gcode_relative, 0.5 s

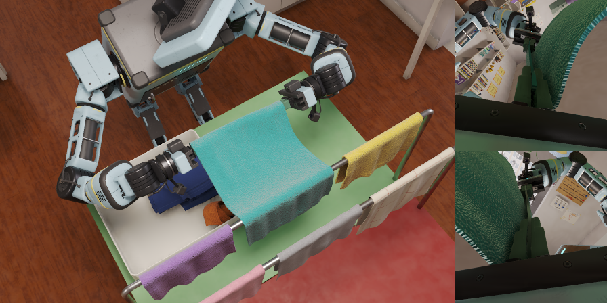R 514 -88 1213, -3 100 -2, -73 -3 -68, 3. L 522 79 1209, 0 -100 0, 73 0 68, 3. Base. Camera 1142 -367 2372, -43 22 -87, 52 85 -4

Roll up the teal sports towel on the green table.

T1 G91 G1 X0.5 Y0.6 Z2.3 A0.5 B-41.7 C0.5 S3.3
T2 G91 G1 X0.9 Y-0.1 Z2.4 A0.0 B-41.4 C0.3 S3.7
